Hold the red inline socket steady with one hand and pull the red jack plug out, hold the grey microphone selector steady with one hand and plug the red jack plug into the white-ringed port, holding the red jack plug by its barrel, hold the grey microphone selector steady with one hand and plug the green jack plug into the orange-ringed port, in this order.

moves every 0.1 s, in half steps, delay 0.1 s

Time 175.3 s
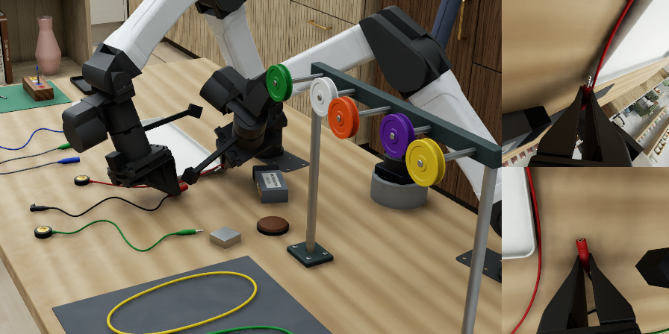C524 R473662577532595497560477423010 L493655603493567574448434554008

hold
hold
R428566451479498533500 L510478504511498500500
R457546469487500521500 L517468511520494503500
R482520485497510514500 L518460510524492504500
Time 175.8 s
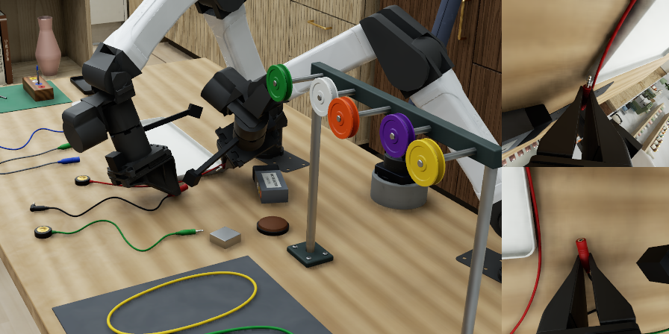C524 R473662577532595497560477423010 L494654604492564577447432551008

R500498497506520514500 L518456510524492504500
R500494497510532521500 L514462511518496504500
R487496487509542531500
R476498482507546538500
R479498487509544534500
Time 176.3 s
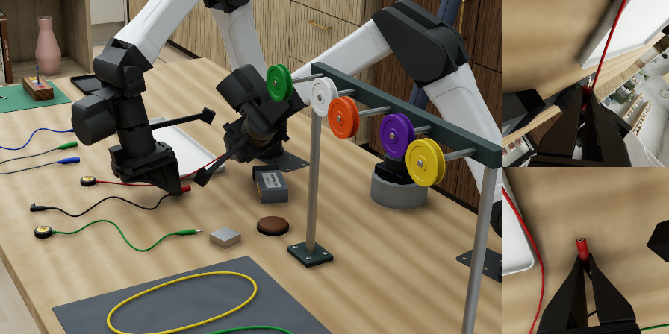C524 R474661577520598499540491409010 L496650605486554583446425539008

R487502493506532523500
R493504499504518513500
R497502500501508507500
hold
hold
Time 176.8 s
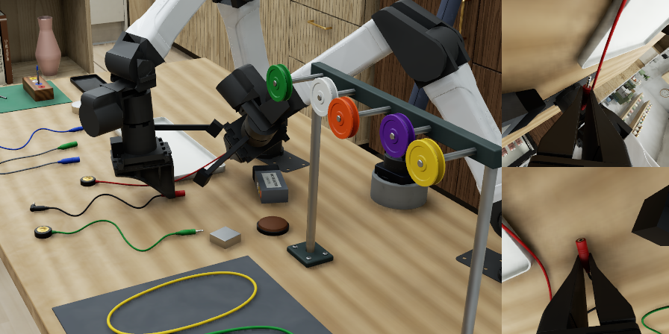C524 R471662576506600501522500403010 L496650605486554583446425539008

R500496500500500503516
L507488504503502500500
R494494500500500500500 L501500501500494492500
R489488503 L494512500497484483500
R476476504497498497500 L486512494496468467500
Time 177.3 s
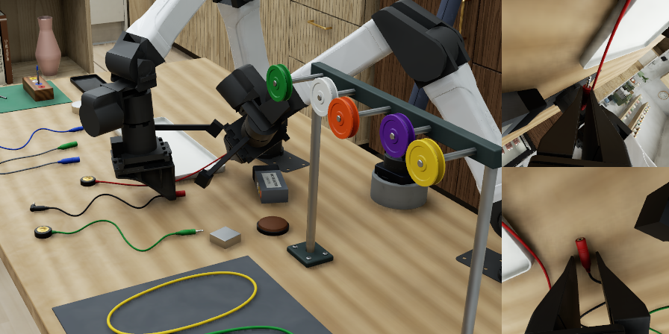C524 R471662576507600502522500403026 L496650604486554583444427538008

R463464511496494496500 L480510489498456453500
R453452541490488493500 L480512480501448445500
R454450569487482490500 L486518477501444439500
R463456579486482492500 L489520472503442438500
R476462564486484494500 L489516472503440441500
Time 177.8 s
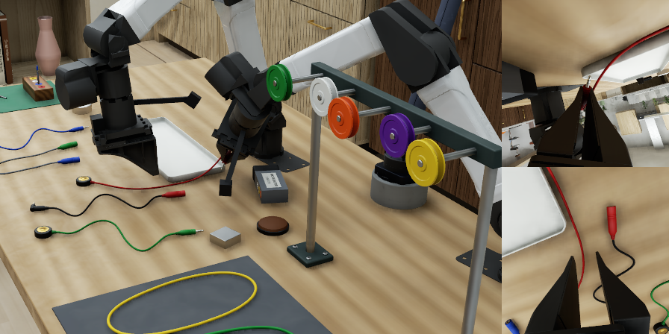C524 R462653586513599497531493405026 L493652601479562575408460507008

R486472540489490497500 L491514475501440442500
R490482516 L496510479501438445500
R494488503 L501508487500436446500
L507508493497434449500
L504506493494432455500
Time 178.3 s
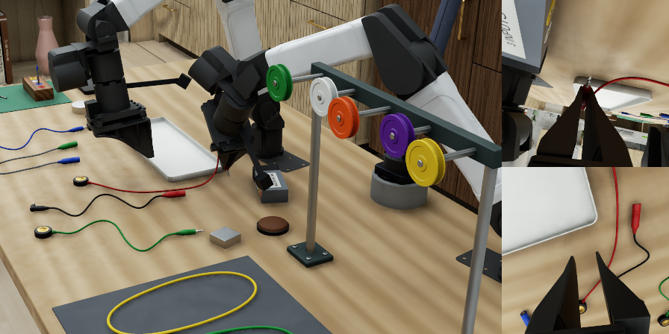C524 R460650593516598493536488408026 L493653597475572565410506458008

L507506493493430459500
L510504499491428463500
L513502499491424466500
L511502497491424469500
L507504493491424472500
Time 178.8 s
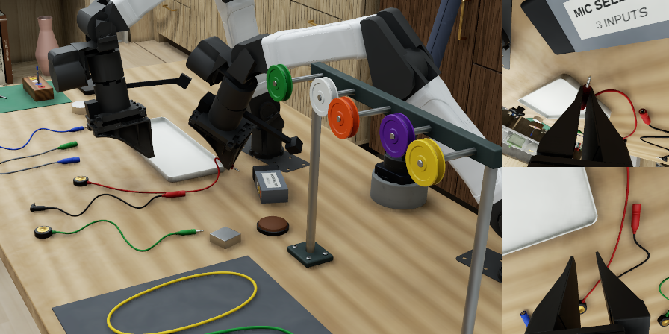C524 R460650593516598493536488408026 L495652595467584544451525417008

L500510486497422472500
L499516479501420470500
L501520482507428467500
L496522482511434466500
L493522482511448472500
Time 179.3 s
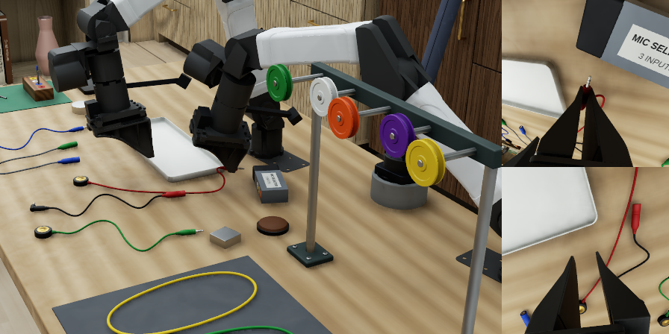C524 R460650593516598493536488408026 L496654591470593522524529407008

L494518486508464480500
L497514492504482490500
L499510496
hold
hold
L503522492497500494500
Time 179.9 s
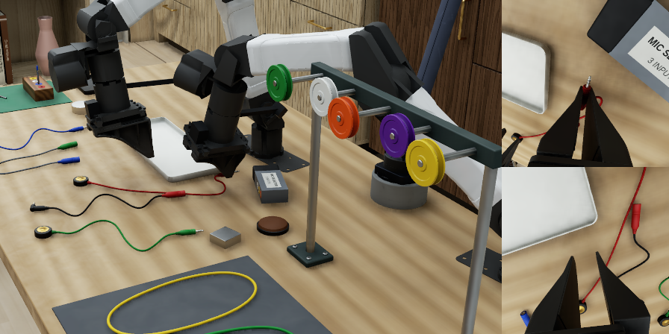C524 R460650593516598493536488408026 L495655589475594521546531417008

L503530489494500494500
L503534489
L501532490494500497500
L503532492
L501530493
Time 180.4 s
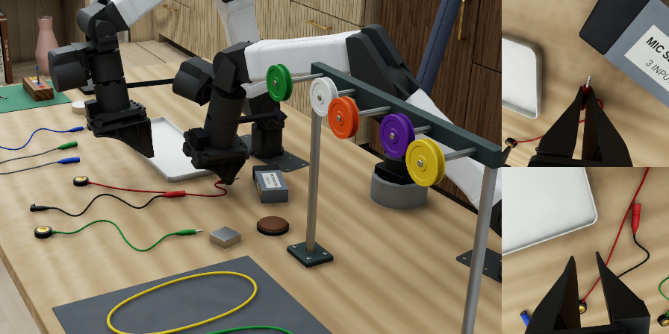C524 R460650593516598493536488408026 L495658588476595519546529416008

L503528492
L503524492
L504522493
hold
hold
L500500500500500500500
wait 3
L499502499500500500510
hold
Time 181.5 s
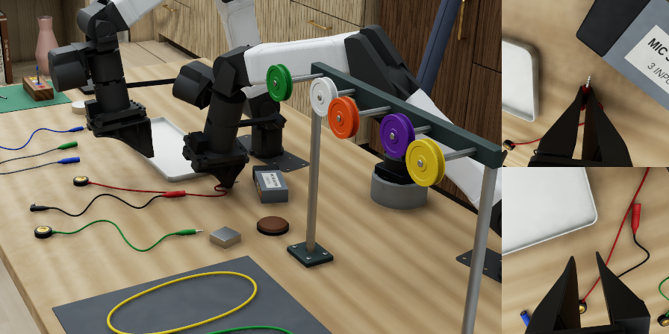C524 R460650593516599493536488408026 L495660589476595520546529416008

L506504494
hold
hold
hold
hold
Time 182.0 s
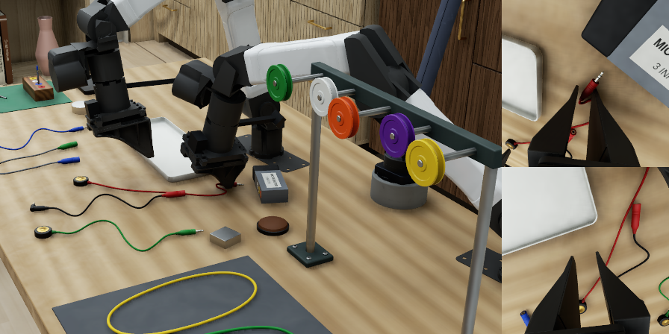C524 R460650593516599493536488408026 L494659589475595521545530416018

hold
hold
hold
hold
hold
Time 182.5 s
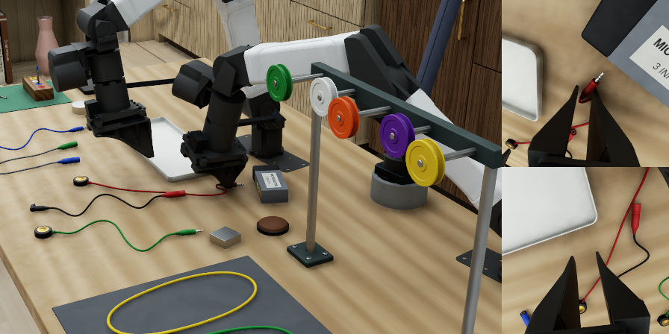C524 R460650593516599493536488408026 L494659589475595521545530416018

L501484496497500500500
L500464497499502504500
L510454499497510508500
L527456498490520513500
L544452496483538520500
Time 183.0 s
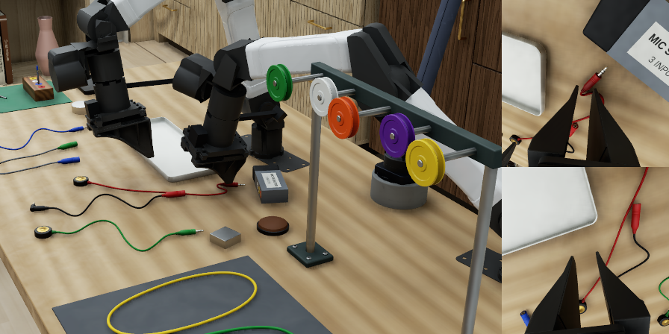C524 R460650593516599493536488408026 L495656589474594520543530415018

L551448494480554526500
R499492496 L559454488486568526500
R506494494499500501500 L564468481490576521500
R523500491503504500500 L566480473494580517500
R547506490506508497500 L564486470497580517500
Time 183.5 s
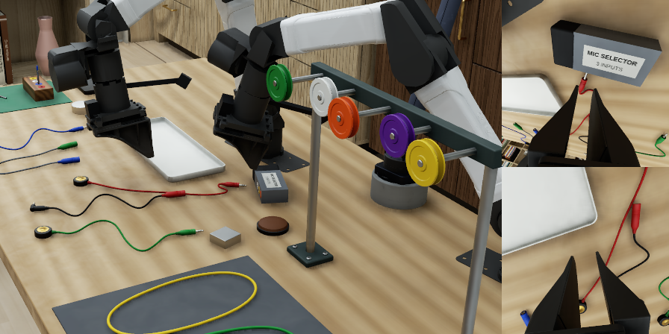C524 R460650593516599493536488408026 L508648586468592522495522402018

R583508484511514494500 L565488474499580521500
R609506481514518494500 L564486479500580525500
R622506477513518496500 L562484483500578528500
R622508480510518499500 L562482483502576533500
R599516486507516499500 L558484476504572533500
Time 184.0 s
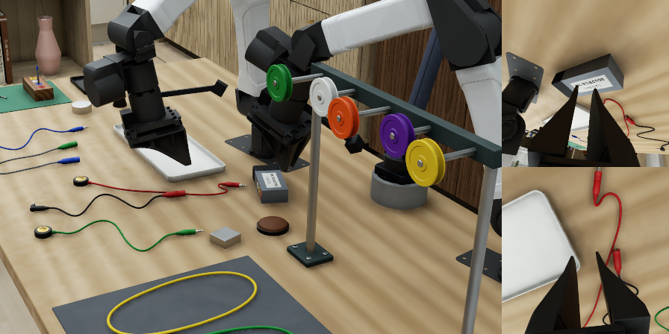C524 R480651589520598500525494403026 L523646580473588540432512428018

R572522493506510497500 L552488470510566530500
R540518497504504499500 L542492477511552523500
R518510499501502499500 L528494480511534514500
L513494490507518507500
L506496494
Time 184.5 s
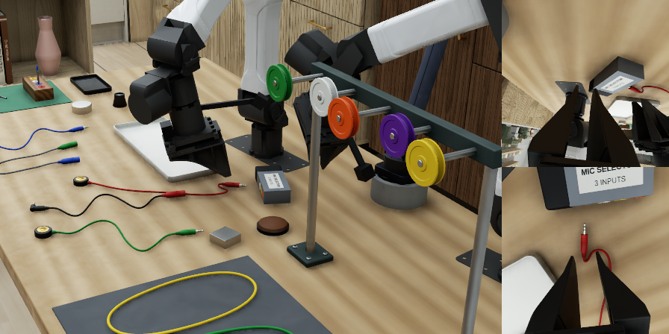C524 R496655587522598503518499402026 L533644574478579557405497469018

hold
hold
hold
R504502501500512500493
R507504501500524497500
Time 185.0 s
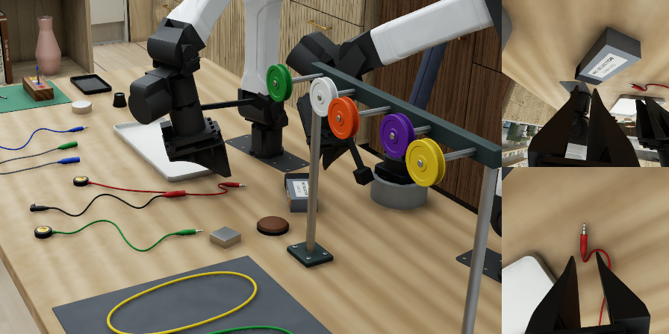C524 R496655587522598503518499402026 L534644574479578558404496471018

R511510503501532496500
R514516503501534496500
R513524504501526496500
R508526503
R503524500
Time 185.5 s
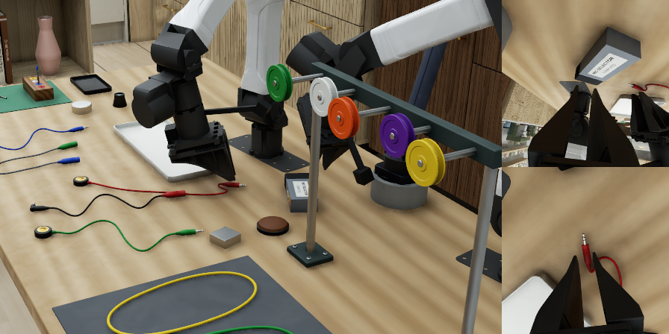C524 R498658588525597501498502400019 L534644574479578558404496471018

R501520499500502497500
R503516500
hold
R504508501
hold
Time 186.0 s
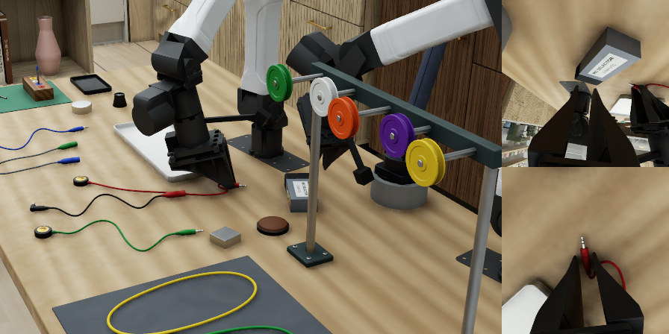C524 R498662587525597500495501400019 L534644574479578558404496471018

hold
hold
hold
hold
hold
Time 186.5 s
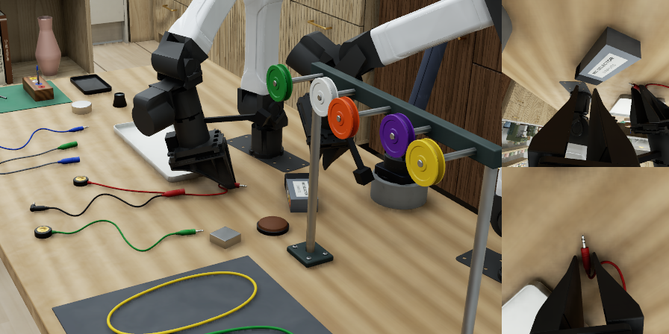C524 R498662587525597500495501400019 L534644574479578558404496471018

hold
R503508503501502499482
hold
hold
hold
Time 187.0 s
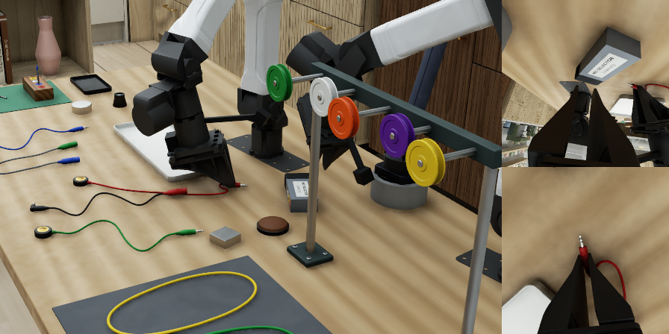C524 R498662587525597499494501400008 L534644574479578558404496471018

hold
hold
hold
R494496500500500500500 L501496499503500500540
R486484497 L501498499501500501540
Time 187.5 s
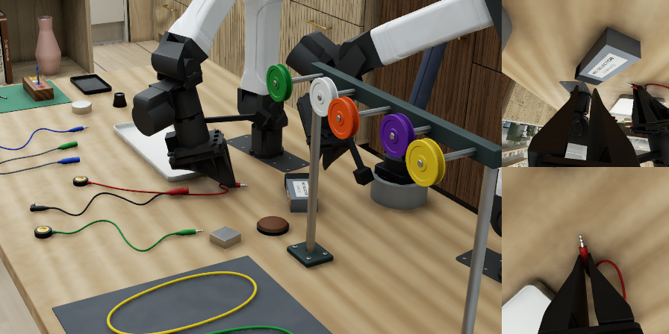C524 R498662587525597499494501400008 L534644574479578558404496471018

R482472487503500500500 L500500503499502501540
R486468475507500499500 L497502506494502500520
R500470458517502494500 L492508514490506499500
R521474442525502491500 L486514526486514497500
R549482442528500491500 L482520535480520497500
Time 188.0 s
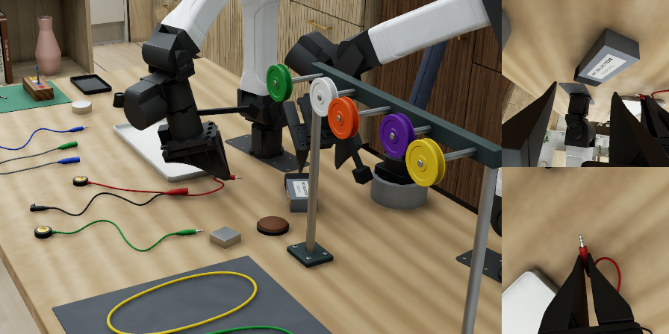C524 R496656583528596504494506400008 L534644574481580556404496473066

R569488453530500493500 L479524541476522496500
R572496470528502494500 L479524544476522496500
R564500481523502494500 L480524540476520496500
R542502491516500496500 L487520530480516497500
R523500497 L493516521486512497500
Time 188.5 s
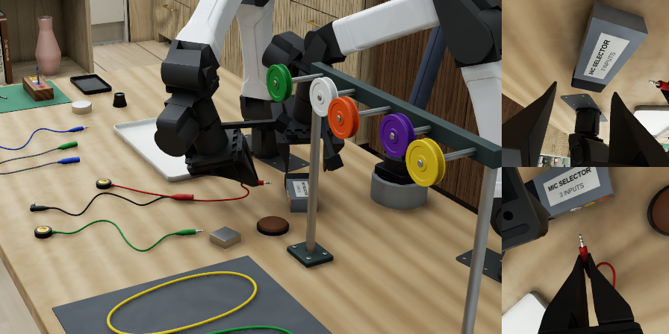C524 R510654573533591524494528404008 L529649584492589544401496490066

R510500499 L499510510492508497500
hold
hold
hold
hold
